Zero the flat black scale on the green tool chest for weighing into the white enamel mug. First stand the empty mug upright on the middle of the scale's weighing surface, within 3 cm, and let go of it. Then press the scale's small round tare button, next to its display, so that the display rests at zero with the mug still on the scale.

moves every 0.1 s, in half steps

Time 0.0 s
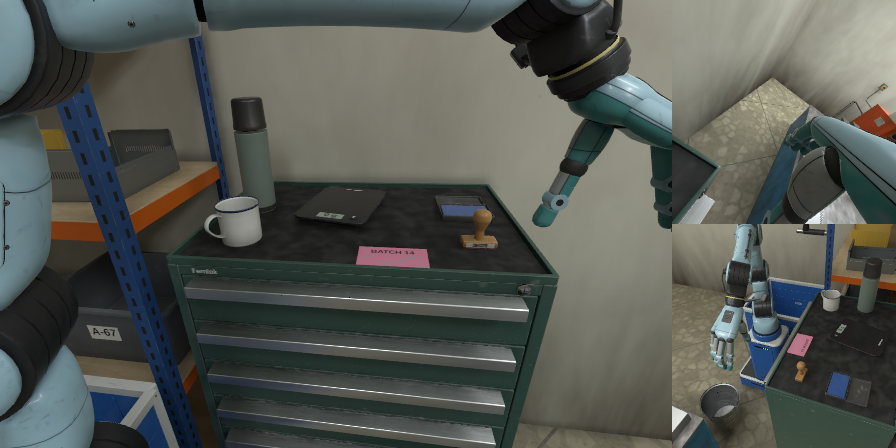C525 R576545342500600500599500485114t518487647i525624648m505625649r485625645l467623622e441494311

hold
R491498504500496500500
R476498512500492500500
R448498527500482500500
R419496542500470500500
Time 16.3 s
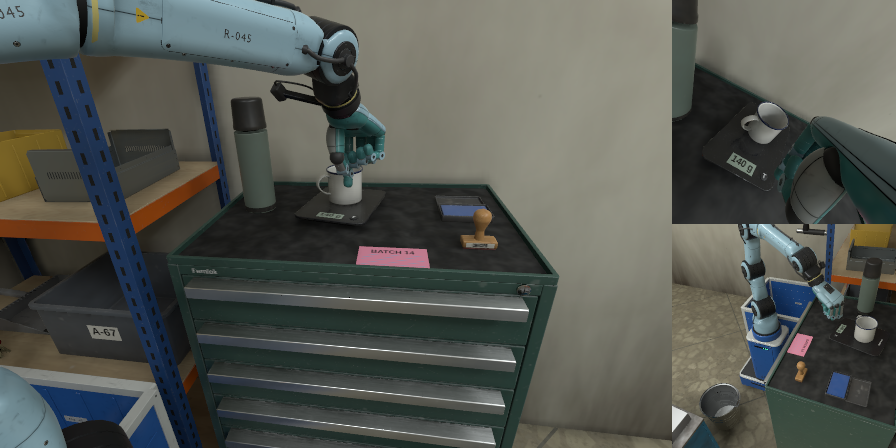C525 R501552413500600501540499592000t525553596i520557648m507552589r488548579l474546571e419493304

R470414436
R477438450
R487464470
hold
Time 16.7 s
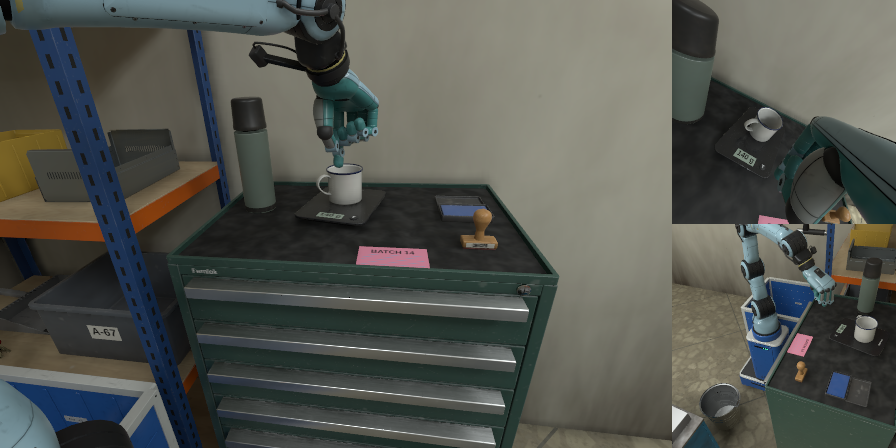C525 R497541405500600501540499592000t525553596i520557648m507552589r488548579l474546571e413493297

hold
hold
hold
Ri500501500
Rt500500510i499510503m500500505r500500501
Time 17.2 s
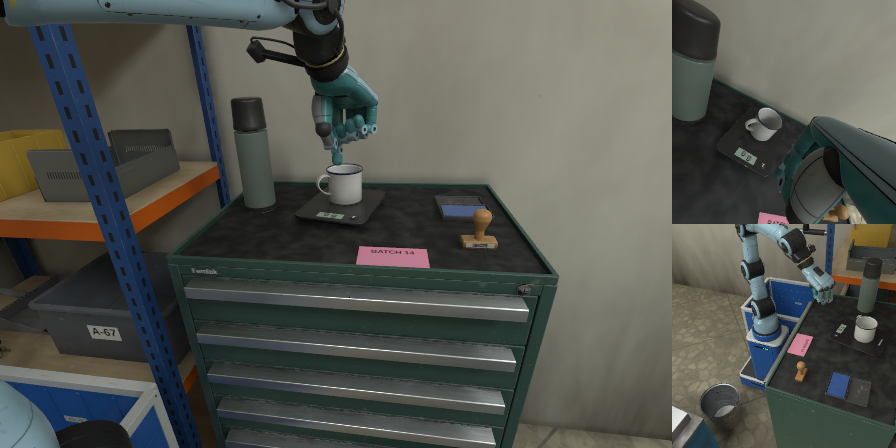C525 R497540404500600500539500592000t525553596i520557648m507552589r488548579l474546571e413493297

Rt498492533i499532506m499503524r500498515l500498506
Rt495465549i501548503m498527549r498512545l500500531
Rt494438538i503553497m498556550r497546562l496529554
Rt495446516i505535495m499566531r496574545l492564546
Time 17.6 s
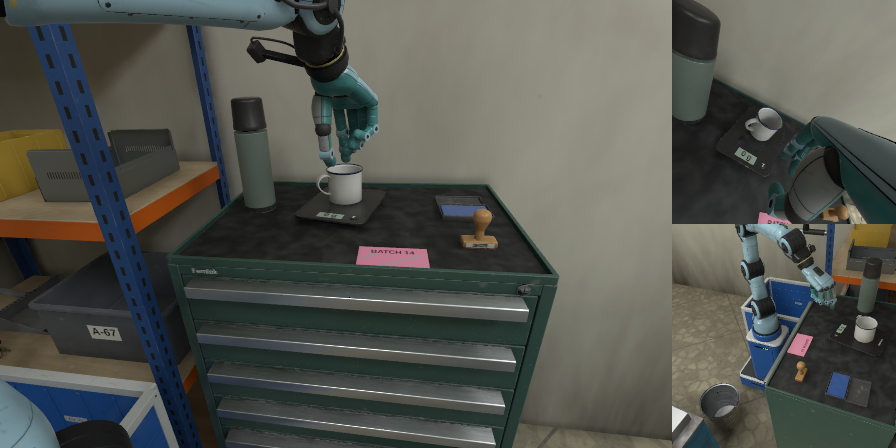C525 R497540404500600500539500592057t520518647i521607652m505579640r486561628l473549608e413493297

Rt498471500i504517496r499562517l493572516
Rt499490498m500520501r500532500l498542497
Rr501511498l501515494
Rl501507496
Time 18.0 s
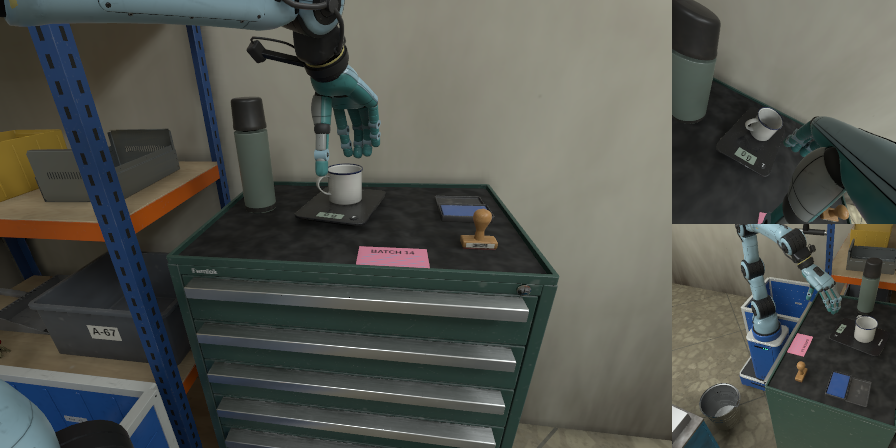C525 R497540404500600500539500592114t518487647i525623649m505624649r485623645l467618625e413493297

Rr500502500
Rl500502499
hold
Rl499500500
hold
Rl500501500
Rl501500500
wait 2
Rl500501500
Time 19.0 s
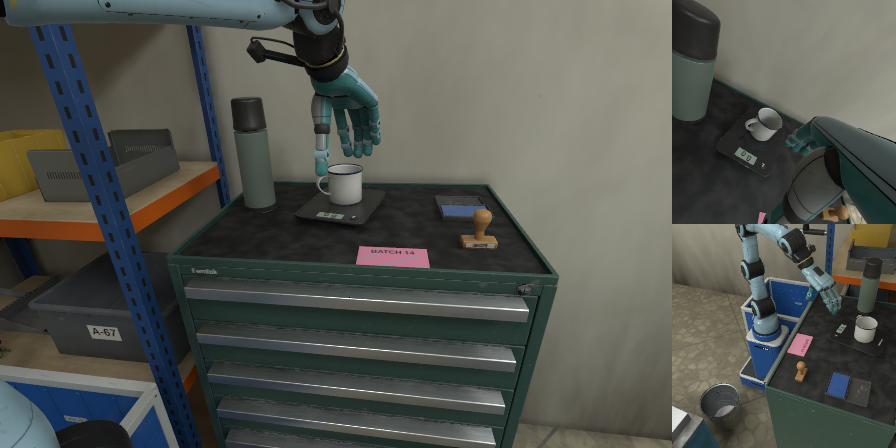C525 R497540404500600500539500592114t517487647i525623649m505624650r485625645l467623622e413493297

hold
hold
hold
hold
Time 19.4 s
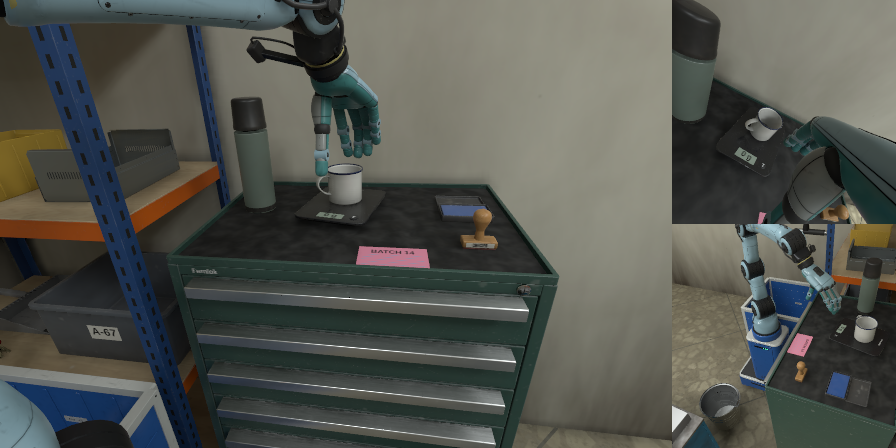C525 R497540404500600500539500592114t517487647i525623649m505624650r485625645l467623622e413493297

done
